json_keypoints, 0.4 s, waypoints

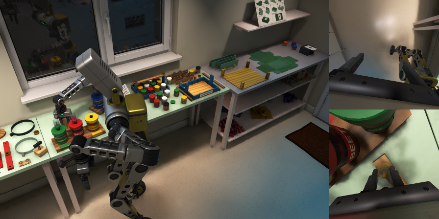R 408 -328 59, 0 0 -100, 99 -11 0, 34. L 221 413 335, 0 0 -100, 0 -100 0, 110. Base. Camera 72 1205 1307, -20 -76 -62, -97 24 1
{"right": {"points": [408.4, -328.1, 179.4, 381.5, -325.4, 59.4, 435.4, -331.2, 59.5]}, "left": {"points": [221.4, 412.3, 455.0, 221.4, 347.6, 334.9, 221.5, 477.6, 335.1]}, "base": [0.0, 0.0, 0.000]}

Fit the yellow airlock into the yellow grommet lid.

{"right": {"points": [410.2, -329.3, 194.8, 400.0, -328.4, 74.8, 420.2, -330.8, 74.8]}, "base": [0.1, 0.0, 0.000]}
